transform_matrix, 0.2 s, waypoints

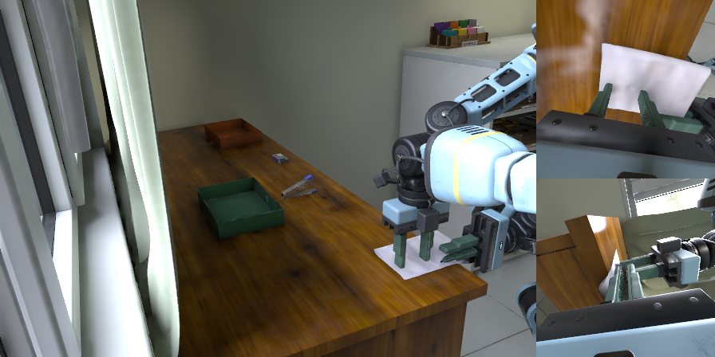R 456 137 20, 91 41 1, -1 0 100, 8. L 520 140 14, 0 -1 -100, -92 -39 0, 45. Base. Camera 724 878 492, 7 -92 -38, -100 -5 -6
right matrix: -0.413 -0.011 0.911 0.456 0.911 0.002 0.413 0.137 -0.006 1.000 0.009 0.020; gripper: 0.008
left matrix: 0.390 -0.921 0.000 0.520 -0.921 -0.390 -0.009 0.140 0.008 0.004 -1.000 0.014; gripper: 0.045
base: 0.000 0.000 0.000

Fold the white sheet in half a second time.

right matrix: -0.414 -0.001 0.910 0.446 0.910 0.005 0.414 0.132 -0.005 1.000 -0.001 0.022; gripper: 0.015
left matrix: 0.390 -0.921 -0.001 0.521 -0.921 -0.390 -0.006 0.140 0.005 0.003 -1.000 0.008
